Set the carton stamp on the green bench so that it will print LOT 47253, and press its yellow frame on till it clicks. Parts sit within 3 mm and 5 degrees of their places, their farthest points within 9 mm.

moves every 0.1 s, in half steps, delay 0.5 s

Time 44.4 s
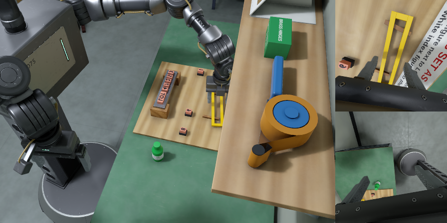C552 R430678344500600500401500511110e368604329 L545756459500600500600500492062e506664501

L500516500
hold
hold
L500500500
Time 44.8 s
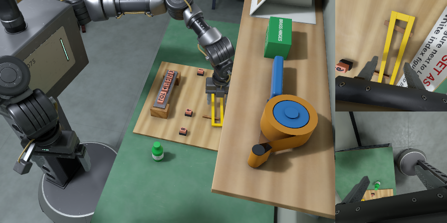C552 R430678344500600500401500511110e368604329 L545760460500600500600500492062e506666501

L500500500500500500460
L500500500500500500460
L500500500500500500460
L500500500500500500460
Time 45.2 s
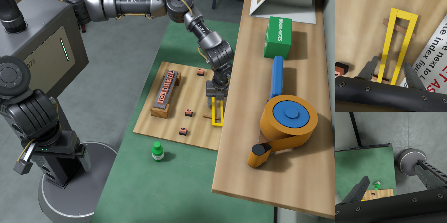C552 R430678344500600500401500511110e368604329 L545763460500600500600500492062e506669500

L500500500500500500490
L500500500500500500490
L498492500500500500490
L496480501
L481466505500502500500
